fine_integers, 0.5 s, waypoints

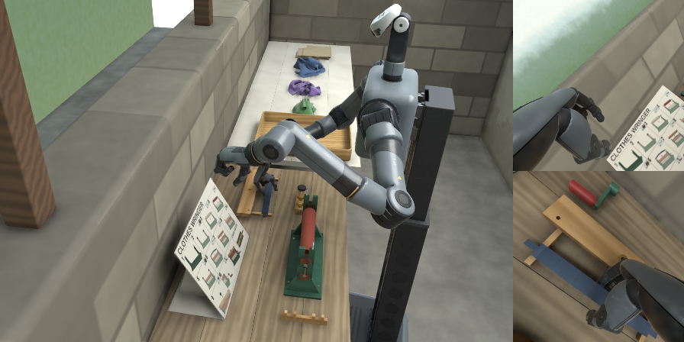R 474 -131 37, -60 -9 -80, 79 11 -61, 29, tips 17 24 123, 26 70 125, 6 69 124, -13 40 67. L 445 499 502, 27 -7 -96, -93 23 -27, 18, tips 17 -22 123, 26 -70 125, 6 -43 74, -13 -40 67. Base. Camera 68 1548 1225, 23 -81 -53, -96 -29 2
47402,-13088,3700,-17319,-19893,6772,2922,1685,2377,12334,2558,6958,12464,560,6941,12429,-1310,4028,6688,44509,49870,50219,-18205,23265,-3250,1835,1661,-2200,12322,2565,-7035,12463,560,-4336,7438,-1312,-4047,6684,0,0,0

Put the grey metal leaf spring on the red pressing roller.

47361,-13124,3762,-17161,-19630,7060,2928,1704,2443,12376,2555,6917,12544,560,6978,12507,-1312,4032,6710,44508,49871,50216,-18206,23268,-3251,1866,1670,-2198,12326,2580,-7026,12464,560,-4341,7378,-1314,-4046,6694,0,0,-2
